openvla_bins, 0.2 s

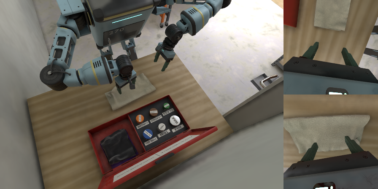R -88 -42 921, -3 47 88, -77 56 -32, 89. L 108 -181 957, -27 64 72, -48 -74 47, 77. Base. Camera 1690, 5 -45 -89

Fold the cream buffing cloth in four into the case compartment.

134 130 134 129 137 147 211 133 129 129 131 125 131 177 128 128 128
